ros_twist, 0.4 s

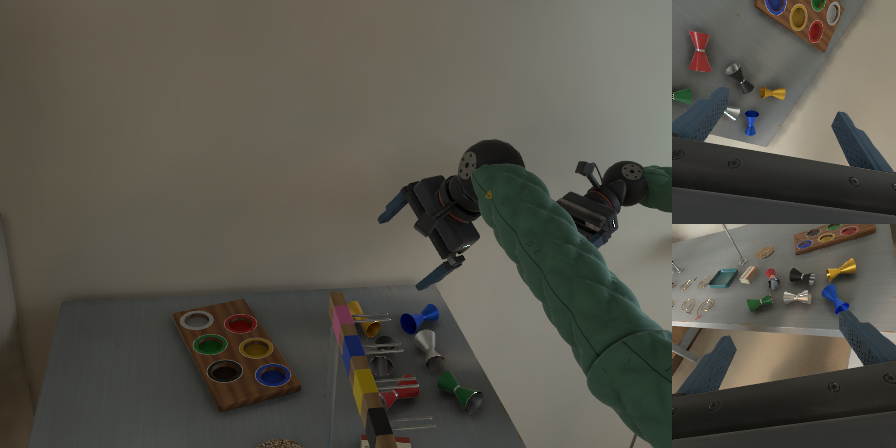R 360 -239 189, 76 50 -42, 52 -85 -7, 110. L 655 -29 280, 43 -38 -81, 50 -65 57, 110. Camera 798 968 836, -3 -89 -46, -100 0 6

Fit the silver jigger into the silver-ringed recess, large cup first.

right_twist: {linear: {x: 0.000, y: -0.001, z: 0.000}, angular: {x: 0.00, y: 0.00, z: 0.00}}
right_gripper: {position: 0.110}
left_twist: {linear: {x: -0.119, y: -0.089, z: -0.189}, angular: {x: -0.43, y: 0.85, z: 0.85}}
left_gripper: {position: 0.058}
